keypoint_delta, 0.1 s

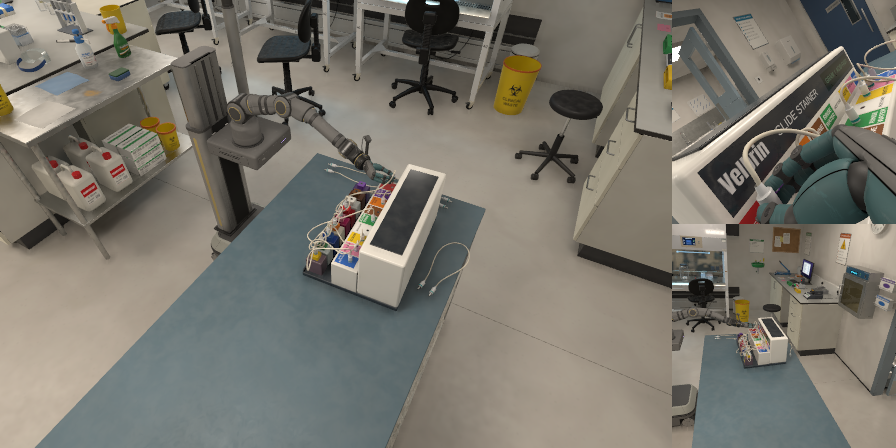R 195 948 1139, 96 18 -23, -23 -2 -97, 8, tips 13 29 104, 19 49 105, 6 49 105. Base. Camera 1977, -1 72 69, 100 1 0

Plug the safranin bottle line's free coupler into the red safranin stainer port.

R501508499499499493503499508t502511496i499493497m499495498 B500500500
